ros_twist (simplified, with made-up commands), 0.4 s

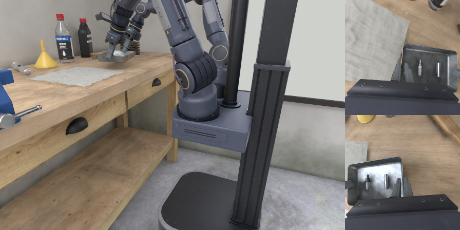R 576 -146 952, 36 29 -89, 27 -94 -20, 8. L 529 42 952, 46 -5 -89, 27 -94 19, 8. Camera -168 919 1106, 37 -85 -38, -92 -40 1

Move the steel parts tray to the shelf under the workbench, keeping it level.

right_twist: {linear: {x: 0.000, y: 0.000, z: -0.005}, angular: {x: 0.00, y: 0.00, z: 0.00}}
right_gripper: {position: 0.000}
left_twist: {linear: {x: 0.000, y: 0.001, z: -0.006}, angular: {x: 0.00, y: 0.00, z: 0.00}}
left_gripper: {position: 0.000}
